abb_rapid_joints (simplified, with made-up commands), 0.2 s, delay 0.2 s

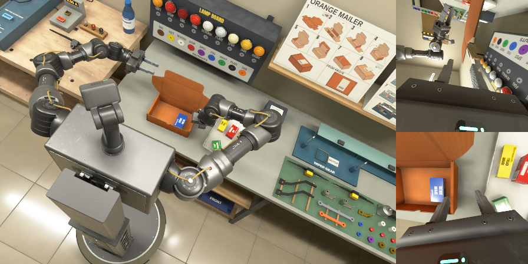R joints 97 33 -116 120 -58 -24 -23, 506 -191 113, 33 13 -94, 27 -96 -3, 60. L joints 57 42 -63 84 -29 46 53, 589 117 251, 3 -100 0, 100 3 1, 40. Torso joints 760. Base. Camera -244 -242 1369, 48 3 -88, 38 -91 18
T_ROB_R: MoveAbsJ [97.5,32.9,-116.3,120.2,-57.9,-23.7,-23.2], v10, fine, tool0;
T_ROB_R: g_MoveTo 60.0;
T_ROB_L: MoveAbsJ [57.1,41.7,-62.9,83.5,-28.5,45.8,53.2], v10, fine, tool0;
T_ROB_L: g_MoveTo 40.5;
Set_torso [760.4];
Set_base [0.0,0.0,0.0];

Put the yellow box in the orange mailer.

T_ROB_R: MoveAbsJ [95.3,49.3,-115.3,111.9,-44.5,-10.3,-70.6], v400, fine, tool0;
T_ROB_L: MoveAbsJ [57.1,41.7,-62.9,83.3,-28.5,46.0,53.2], v10, fine, tool0;
Set_base [-0.1,0.0,0.0];
